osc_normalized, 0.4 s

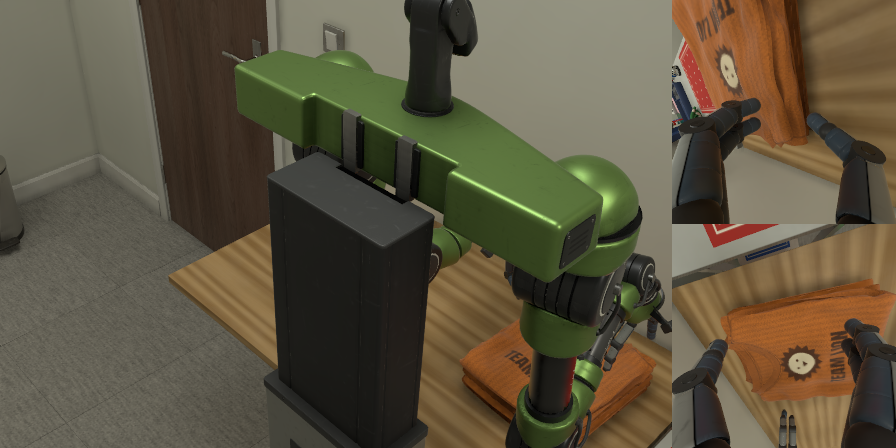R 516 -158 972, 0 1 -100, -99 17 0, 126, tips 0 -72 145, 12 71 147, -12 71 147. L 590 131 894, -22 -59 -78, 31 71 -63, 50, tips 0 34 145, 12 -33 146, -12 -33 146. Base. Camera -716 -625 2109, 56 60 -58, 73 -68 0

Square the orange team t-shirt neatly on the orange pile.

[0.000, 0.000, 0.000, 0.000, 0.000, 0.000, -0.99, 0.000, 0.000, 0.000, 0.000, 0.000, 0.000, 0.000, 0.000, 0.000, 0.048, -0.057, -0.026, -0.133, 0.058, 0.283, 0.21, 0.000, 0.000, 0.000, 0.000, 0.000, 0.000, 0.000, 0.000, 0.000, 0.000, 0.000, 0.000]
